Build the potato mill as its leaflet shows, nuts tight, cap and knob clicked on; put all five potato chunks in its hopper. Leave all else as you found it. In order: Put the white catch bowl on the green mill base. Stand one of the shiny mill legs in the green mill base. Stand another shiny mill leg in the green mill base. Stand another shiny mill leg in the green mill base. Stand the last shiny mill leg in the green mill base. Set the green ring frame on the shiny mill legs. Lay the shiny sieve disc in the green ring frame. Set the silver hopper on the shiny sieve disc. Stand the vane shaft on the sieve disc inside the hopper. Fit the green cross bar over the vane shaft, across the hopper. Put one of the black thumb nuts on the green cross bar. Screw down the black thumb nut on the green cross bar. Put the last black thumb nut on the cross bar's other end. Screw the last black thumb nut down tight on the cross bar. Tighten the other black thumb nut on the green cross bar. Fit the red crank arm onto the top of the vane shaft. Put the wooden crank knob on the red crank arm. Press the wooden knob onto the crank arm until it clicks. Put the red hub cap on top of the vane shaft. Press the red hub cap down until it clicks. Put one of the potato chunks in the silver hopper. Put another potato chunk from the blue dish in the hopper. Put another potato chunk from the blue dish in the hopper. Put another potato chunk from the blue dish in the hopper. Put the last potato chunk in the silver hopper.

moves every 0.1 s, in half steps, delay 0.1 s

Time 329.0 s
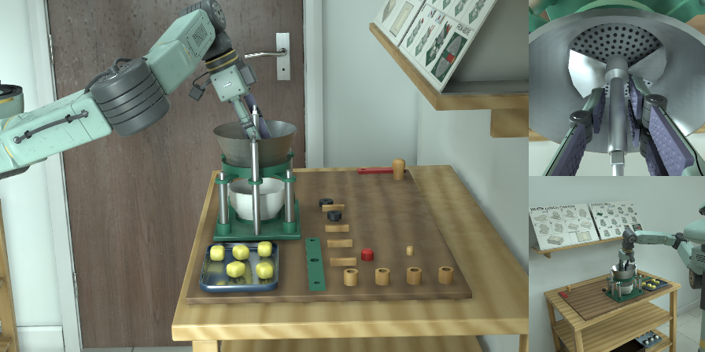C517 R494597648538592496512499599026e447560565

R492480501
R484460501500500500516
R484450501500504500500
R492452499500508502500
R520464497502520502500
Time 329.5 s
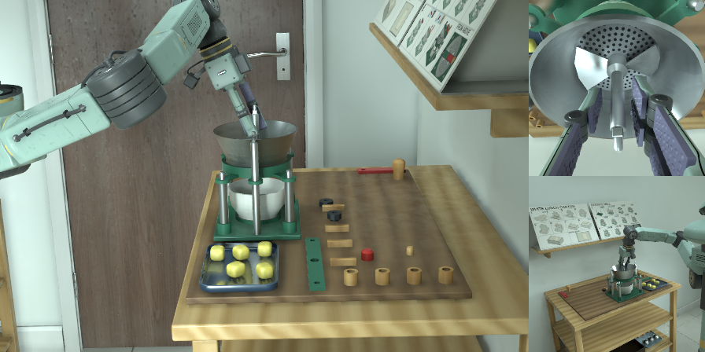C517 R491590648539592496513499599033e446556565

R547474491504534504500
R567480480506546506500
R578480469508556507500
R575482449509560509500
R569486430511560511500
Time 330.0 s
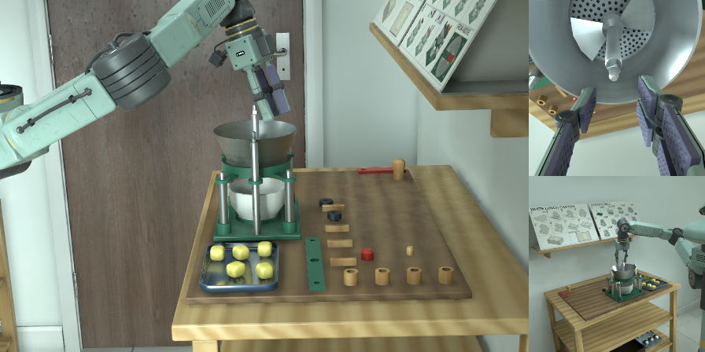C517 R503583644531594488544496590042e448551573

R563492418513560511500
R560496414515558509500
R552510411515558509500
R542528413513556509500
R527554420513552509500
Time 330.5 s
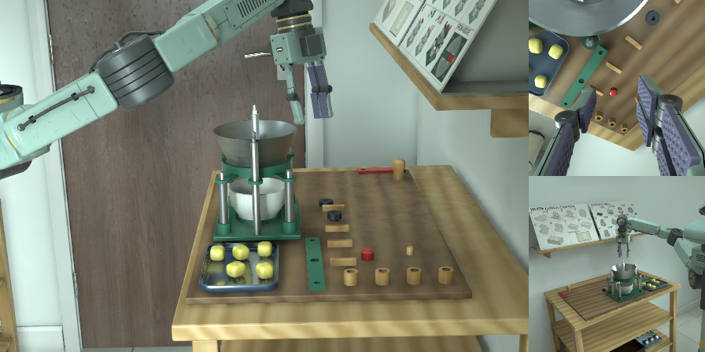C517 R520581624514598489585494553042e449552573

R510572433511544509500
R495584446510534507500e493554449
R487592457508528505500
R482596463506524502500
R480596465506524502500
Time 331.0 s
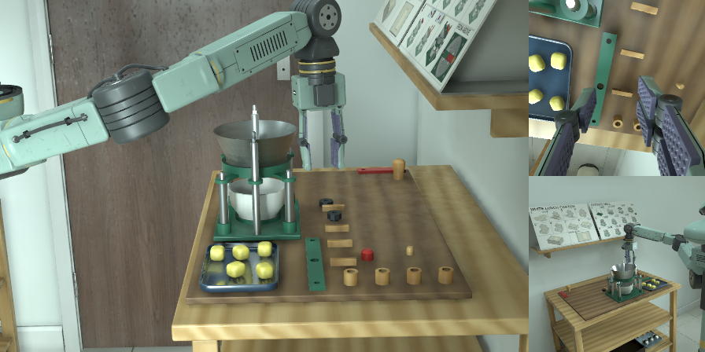C517 R522600607503600495599498517042e447564562

R482590467506522504500
R486580473506518504500
R491562483504510502500
R495542492502504500500
R498520498
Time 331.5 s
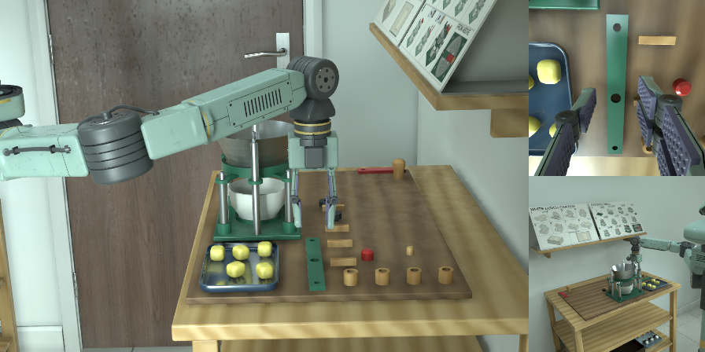C517 R518623599500600500600500499042e443576551

R500506500
hold
hold
R500514500
R500528500
R500542500
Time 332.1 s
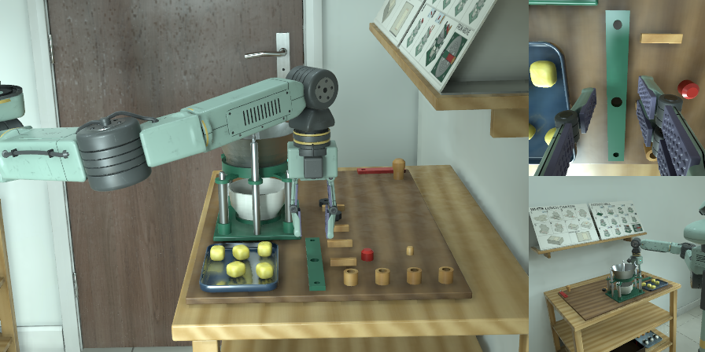C517 R518627599500600500600500499042e442578550

R500544500
R502536500500502500500
R500524500
R500512500
hold
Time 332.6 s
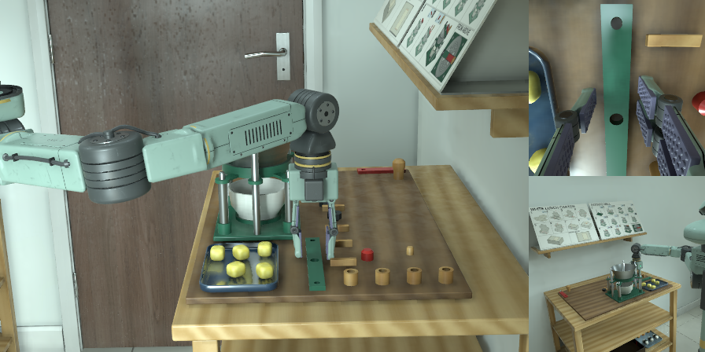C517 R518636599500600500600500498042e442583550

R500500500
R500500500500500500460
R500500500500500500460
R500500500500500500460
hold
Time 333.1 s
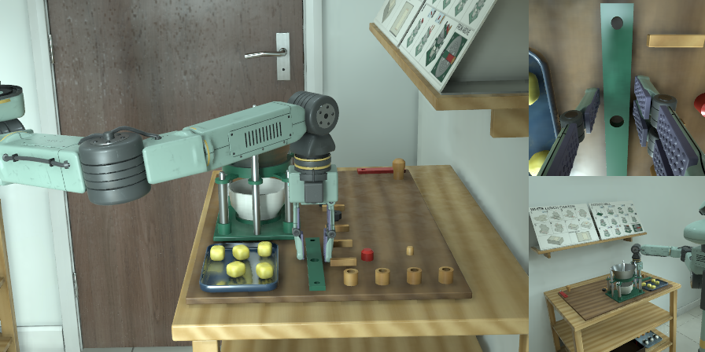C517 R518637599500600500600500498031e442583550

hold
hold
hold
hold
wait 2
R500478502
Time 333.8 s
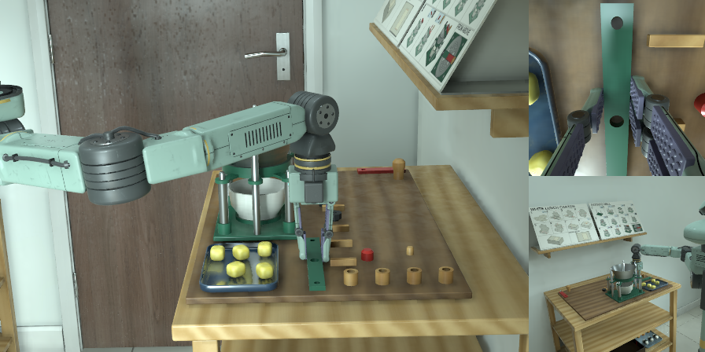C517 R518637599500600500600500498025e442583550

R501454508
R506432526
R509420545
R512412555500500502500
R512410559
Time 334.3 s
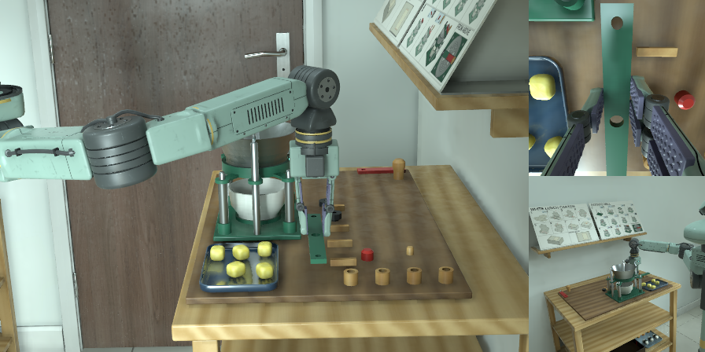C517 R519624604500600500600500498025e445576554

R514410559
R512412557
R508412561
R502416560
R490420565
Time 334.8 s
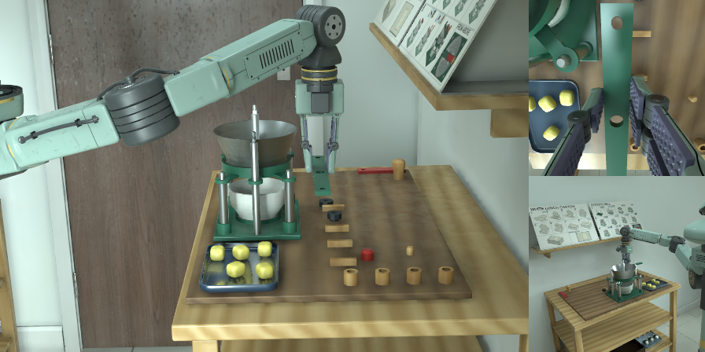C517 R522598621499600500600501498025e453562572

R476426569500498498500
R459434570498498496500
R449442571498500496500
R439450570
R431458570
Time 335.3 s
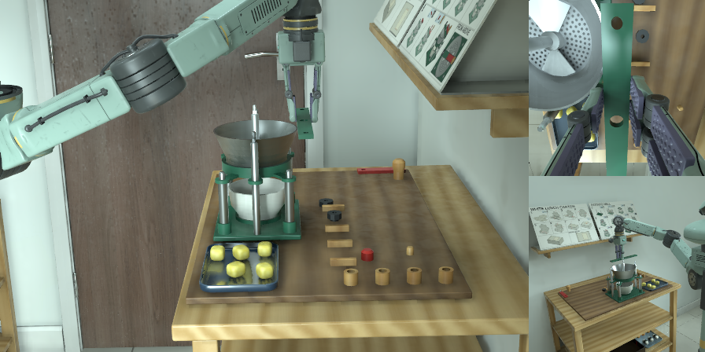C517 R514581638502600499600498498025e452553580

R428466565
R430472560502500502500
R441482548502500504500
R456494535
R477510519
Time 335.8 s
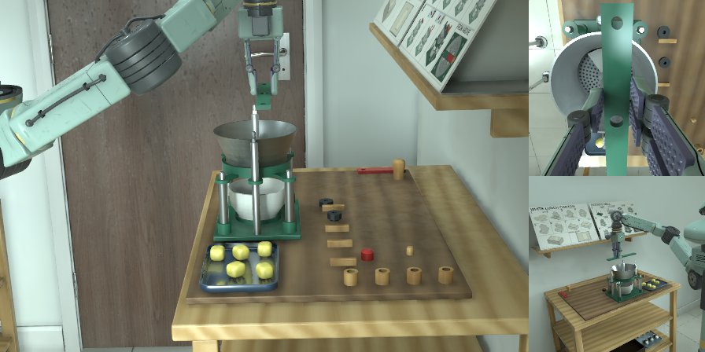C517 R496573654501600500600499498025e451547584

R492520507
R498518500
R500508500
hold
hold
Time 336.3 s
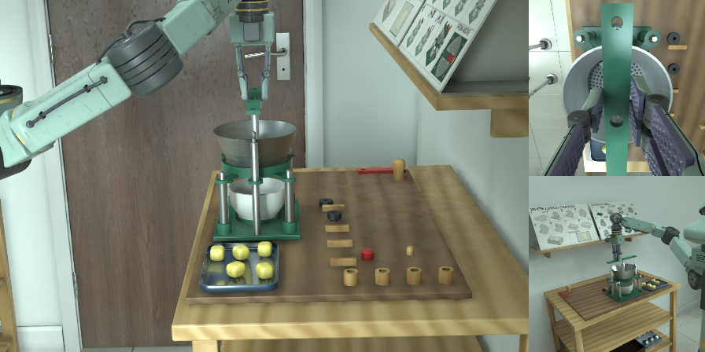C517 R493576657500600500600500498025e451548584

R500506494
R501514488498500500500
R501524490
R500528496
R500526498
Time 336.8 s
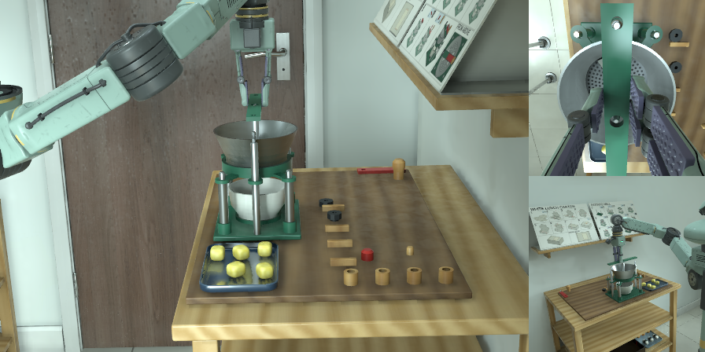C517 R493579655500600499600500498025e451550582

R500522498
R500520498
R500520500
R500512500
hold
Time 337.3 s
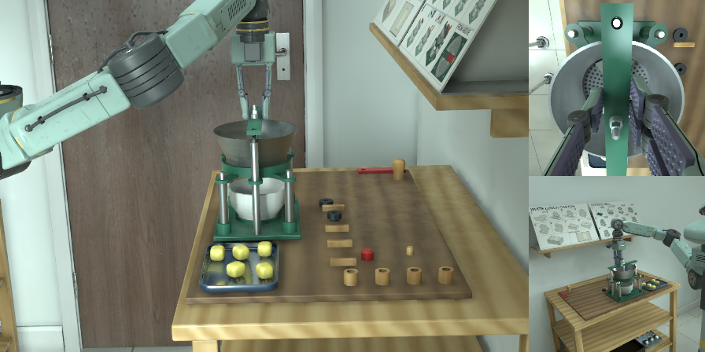C517 R493586655500600499600500498025e452552580

hold
R500508500
R500516500
R500518500
R500514500
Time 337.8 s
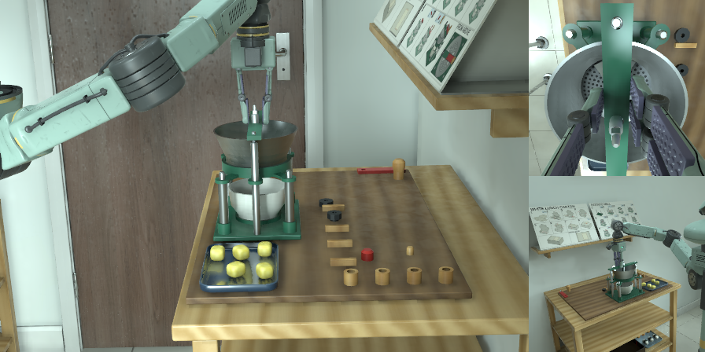C517 R493588655500600499600500498025e452554579

hold
R500504500
hold
hold
R500504500500500500512
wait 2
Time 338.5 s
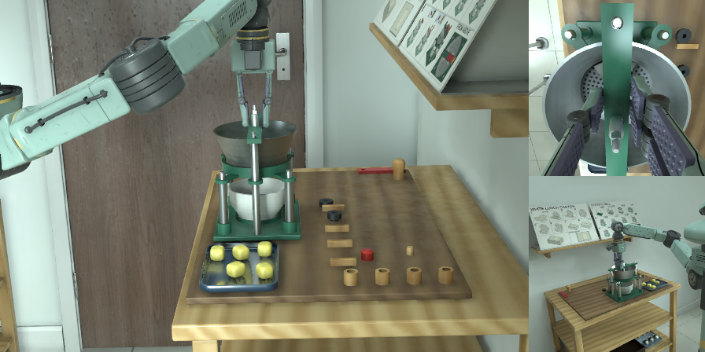C517 R493589655500600500600500498028e452554579

hold
hold
hold
R500488502500502500507
R502466506500508500500
R503448516500526500500
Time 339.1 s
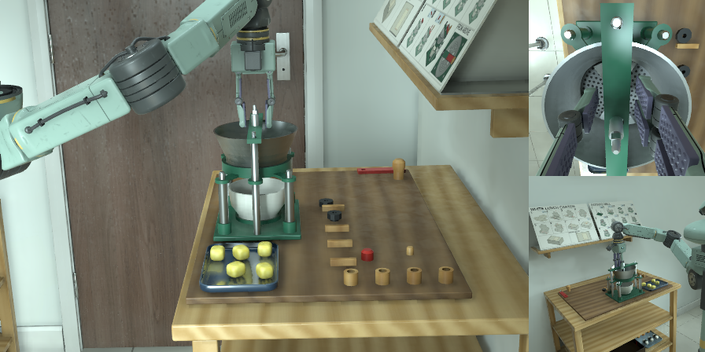C517 R493589655500600500600500498038e452554579

R506442534500552500500
R511446545500570500500
R517454549500578500500
R525468544500578498500
R534484538500578498500
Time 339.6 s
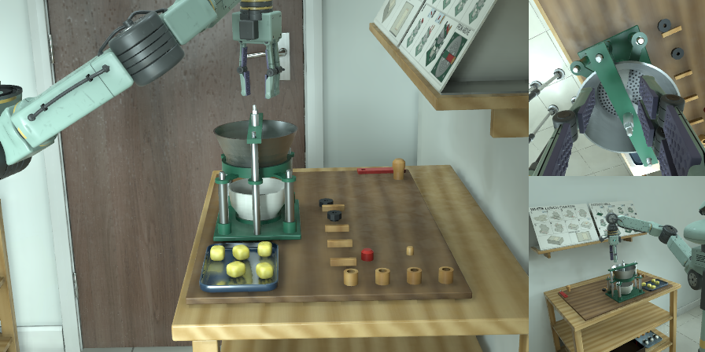C517 R496575664500600500587500451044e451544592

R546500533500578500500
R556516530500580500500
R561528524500578500500
R559536520500580500500
R555544514500580500500
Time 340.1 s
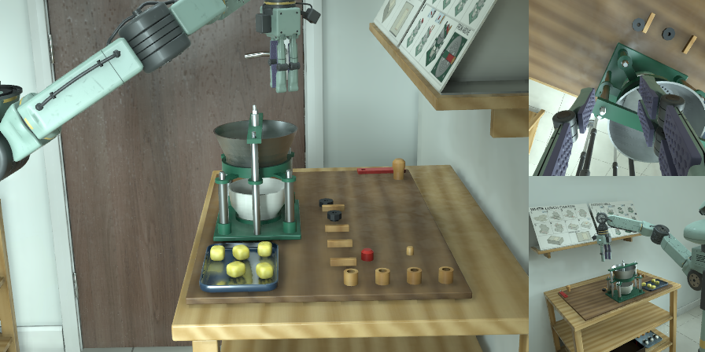C517 R508575673499600500533500406045e453543608

R548552507500580498500
R538558498500578498500
R531562492500580498500
R527566486500578498500
R523570483500578498500
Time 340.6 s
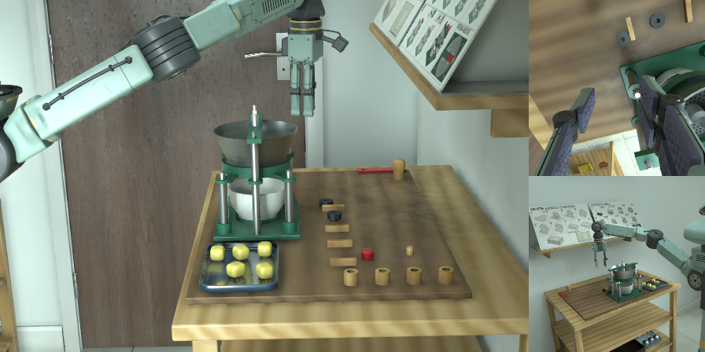C517 R520589674499600500461500408045e457550613

R521570483500578500500
R521572483500580500500
R521568485500576500500
R521570483500576500500
R517562487498560500500
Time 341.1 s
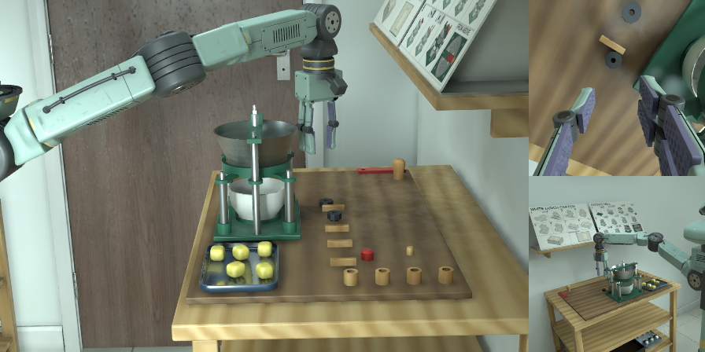C517 R526608670499600500410500457044e459555609

R510550493498536498500
R504532498500514498500
R500514498
hold
R500498500500500500500
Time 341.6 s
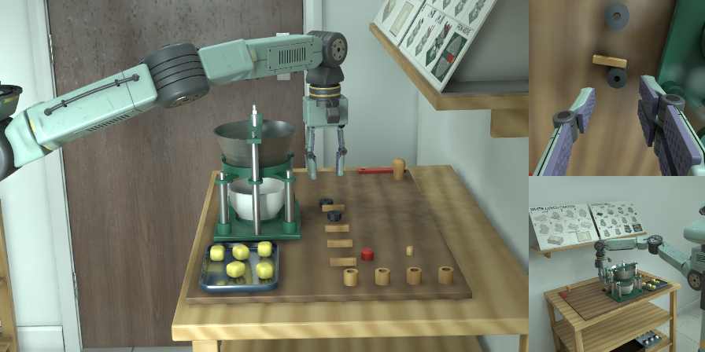C517 R528620667500600500401500486045e461559607

hold
R500512500
R500532500
R500552500
R500564500
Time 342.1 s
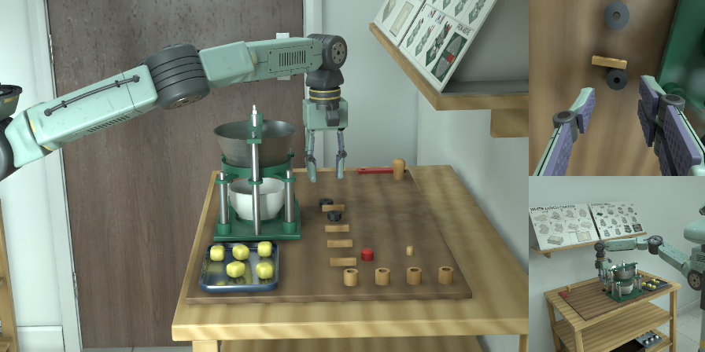C517 R528622667500600500401500487044e461560607

R500562498
R500550498
R500530500
R500512500
hold
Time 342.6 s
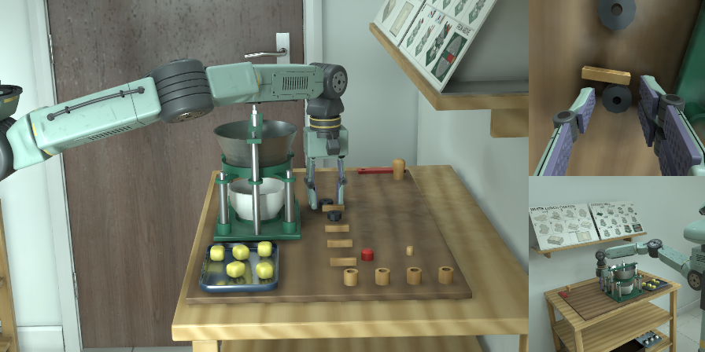C517 R528636667500600500401500486045e463566605

R500500500500500500460
R500500500500500500460
R500500500500500500460
R500498500500500500460
hold
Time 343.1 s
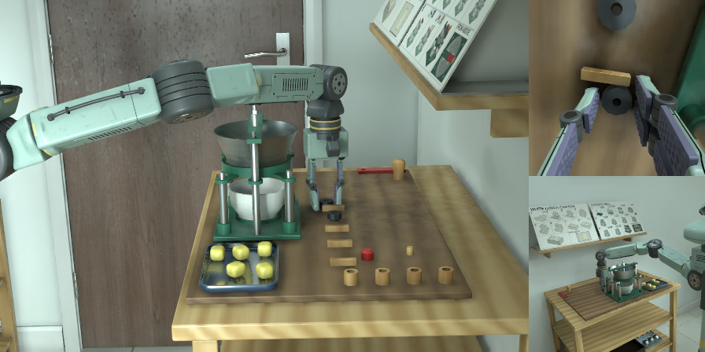C517 R528636667500600500401500486028e463566605

hold
hold
hold
hold
hold
R500478500500496500500
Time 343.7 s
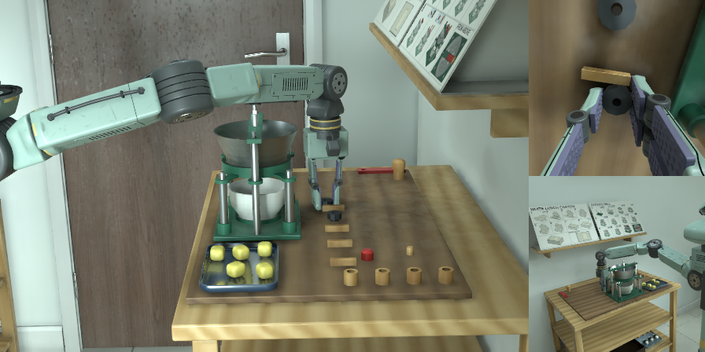C517 R528636667500600500401500486027e463566605

R498452502500484500500
R492426507500452500500
R485414513500422500500
R481408515500406500500
R479408515500400500500
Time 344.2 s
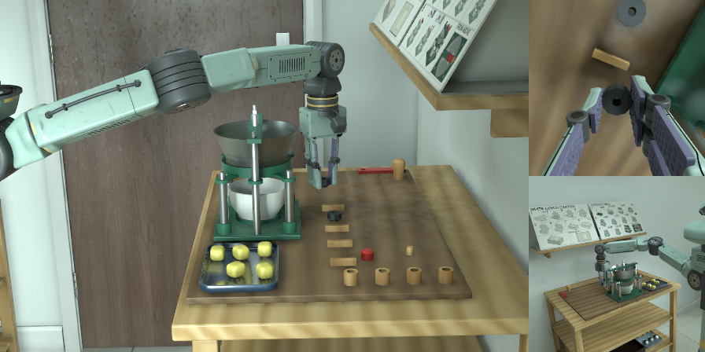C517 R527623669500600500410500456027e461561606

R481414515500398500500
R481418513500398500500
R479430511498398502500
R479438509498398500500
R482450507500400500500
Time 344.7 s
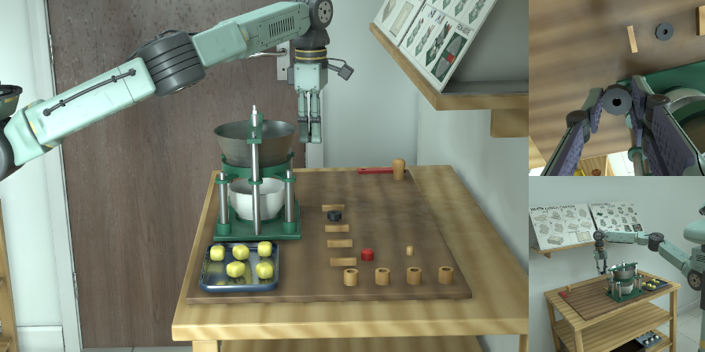C517 R521600672500600500482500402027e459554608

R480460503500398500500
R478468501500398500500
R478474501500400500500
R480476501500400502500
R480478501500400502500
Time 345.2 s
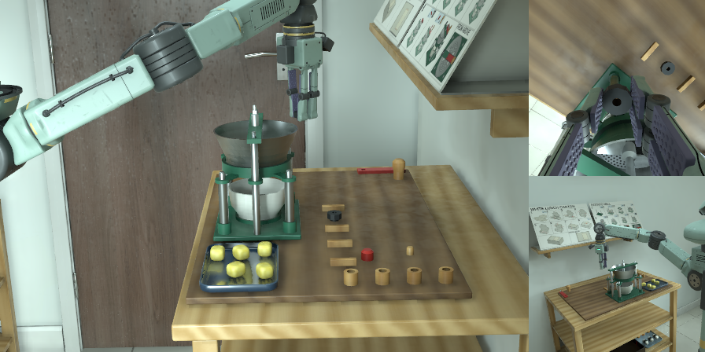C517 R516589673501600500568500427027e458552607

R480478501500400500500
R478478499500400500500
R478478501500400500500
R478480501500400500500
R478482501500398500500
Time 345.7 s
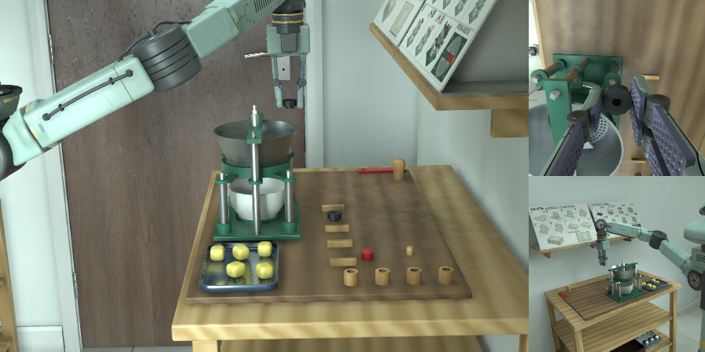C517 R510583673500600500599500511027e457552605

R480486501498398500500
R480488503498400500500
R480490503500400500500
R478494503500398502500
R478498503500398502500
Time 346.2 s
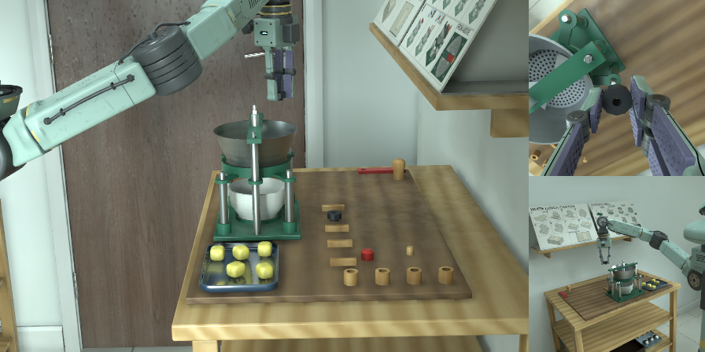C517 R504579674501600500551500586027e458553604

R480502505500400500500
R482502505500400500500
R480504505500402500500
R480508505500408500500
R486506503500430500500
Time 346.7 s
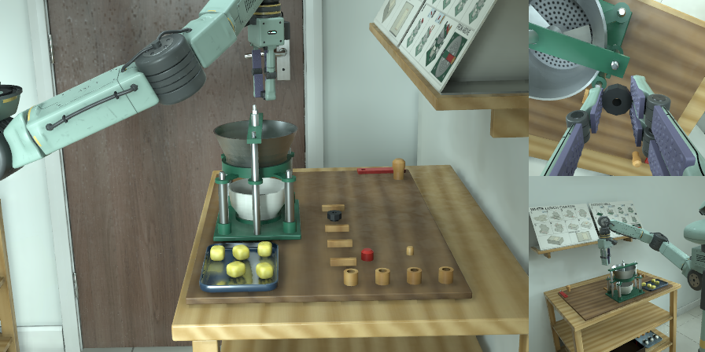C517 R499580675500600500462500592027e459556602

R492504501500452500500
R496502502500474500500
hold
hold
R491502491e493488484
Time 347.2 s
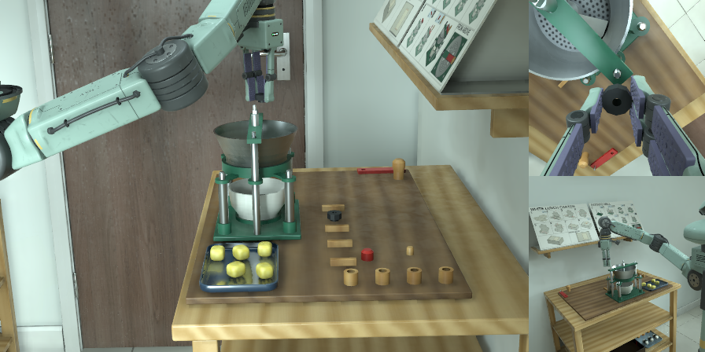C517 R497581675500600500429500570027e460558602

R481506483e488480469
R483506483e490486471
R491506489
R496510496
R498512498
